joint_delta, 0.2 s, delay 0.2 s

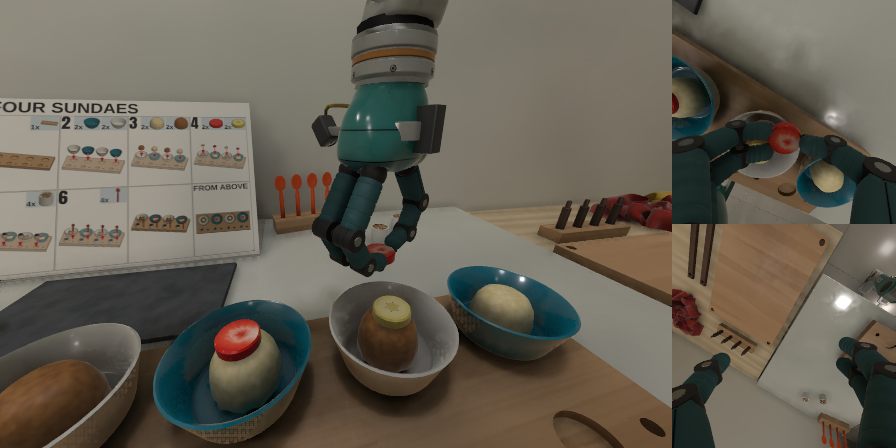R joints 62 135 -38 114 -62 89 70, 271 -503 346, 20 -17 -97, -47 85 -25, 112, tips 0 -65 145, 12 64 147, -12 63 147. L joints 106 18 -85 84 -80 79 26, 388 -109 102, -1 -1 -100, 50 -86 0, 23, tips 0 22 129, 12 -19 131, -12 -17 130. Torso joints 487. Base. Head -13 22. Camera 199 -21 221, 90 -21 -37, -23 -97 0

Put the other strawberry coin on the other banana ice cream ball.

R500500500500500500500501t500500500i500500500m500500500 L543341521353516515520485t500496500i500505498m500502499 E500500
